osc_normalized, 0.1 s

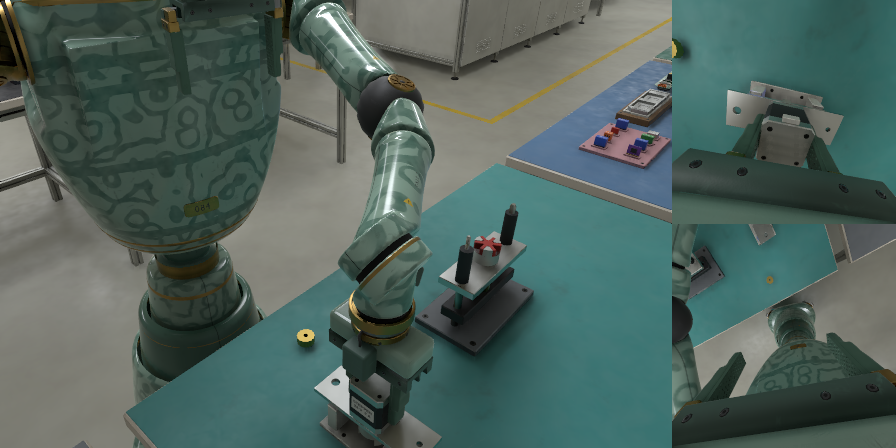R 284 22 391, 0 0 -100, 0 -100 0, 110. L 584 42 77, 0 0 -100, 97 25 0, 50. Base. Camera 913 -229 608, -70 45 -55, 54 84 0

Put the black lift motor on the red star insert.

[0.002, -0.001, 0.000, 0.000, 0.000, 0.000, -1.00, -0.006, 0.005, 0.065, 0.000, 0.000, -0.007, 0.28, 0.000, 0.000, 0.000]
